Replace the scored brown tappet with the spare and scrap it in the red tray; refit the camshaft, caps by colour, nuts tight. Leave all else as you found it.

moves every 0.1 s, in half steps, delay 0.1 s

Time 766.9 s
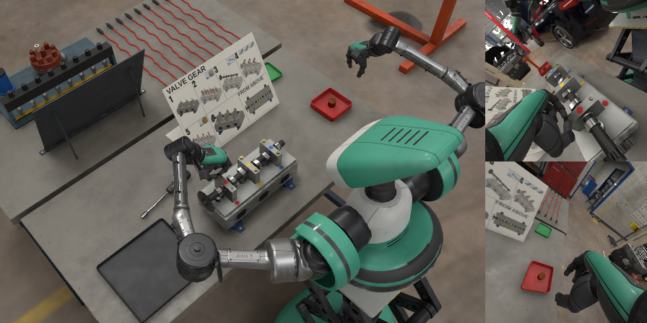C553 R588786565500600500457500590023t515521625i515573625m506544574r490540566l479539559e670772511 L471811472500600500412500453000t519465606i518443608m507455563r490457556l478459551e464766380

L504500500499612502500e509492606
L504500500497598501500t499494497i501507496e516488589
L503500499497552501500t499498499i500502499
L501500498497496501500t500501500i500499500
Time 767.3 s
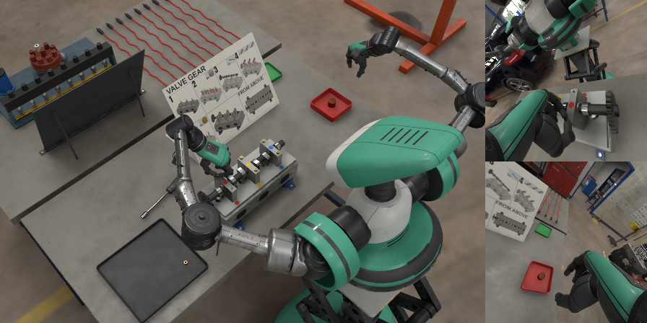C553 R588787566500600500457500590023t515521625i515573625m506544574r490540566l479539559e670772511 L472811472501600501403501525000t519465606i518443608m507455563r490457556l478459551e466765402

L499502497497442503500t500502500i500498500e492498454
L499500497499418502500t500502501i500497500
L499500497500444500500t500503501i500497500
L501498498500480500500t500504500i499496500
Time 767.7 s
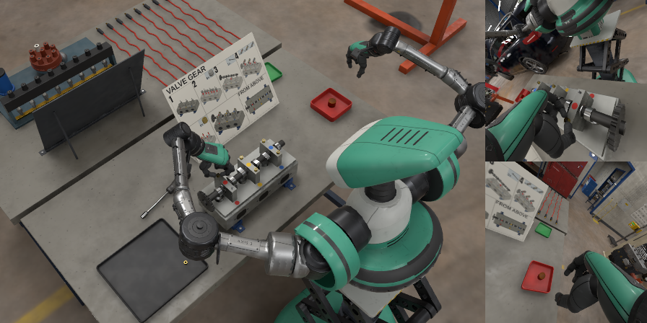C553 R587786565500600500457500590023t515521625i515573625m506544574r490540566l479539559e670772511 L472811472500600500401500485004t519467607i518441608m507455563r490457556l478459551e465765393

Lt499502500i499496500m500501503r500501502l500501501
L499500502m500501506r500504504l501502505
L498500499500488500500t499499500m500500506r500501505l501501504
L496500499500452500500t499499499m500500506r500501503e499494457
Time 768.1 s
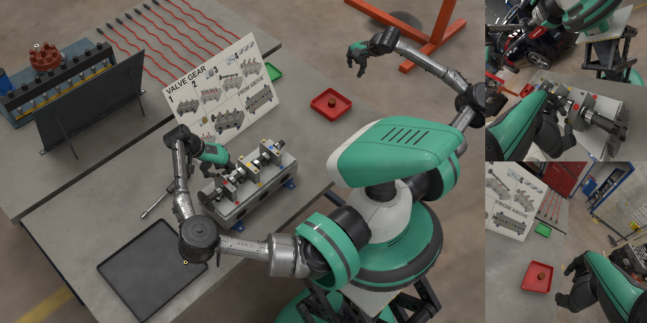C553 R588787566500600500457500590023t515521625i515573625m506544574r490540566l479539559e670772511 L472811472500600500402500479008t519470607i518437608m507456568r490459560l478460554e464765390

L497500497499418502500m500500505r500499504l500501504
L499498497500404500500l500501504
L499500497502400501500r499499503
Re500502500 L498498499502400501500m500500501r500500502l501500502e514496422
